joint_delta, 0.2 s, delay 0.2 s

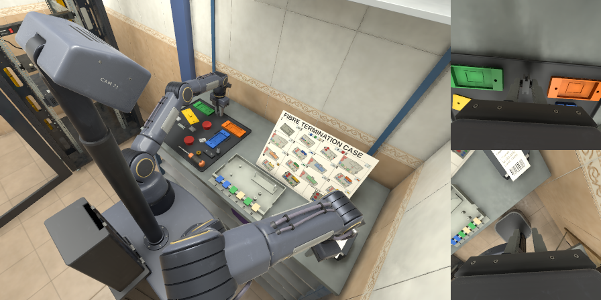R joints 12 -18 -13 115 -23 75 9, 242 -399 251, 0 0 -100, -50 -86 0, 26. L joints 12 66 -6 35 -14 75 -9, 659 363 44, -1 0 -100, 2 -100 0, 24. Torso joints 574. Base. Camera -74 -364 902, 48 44 -76, 69 -72 2

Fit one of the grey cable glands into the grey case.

L435370491690493460561490 B500500500
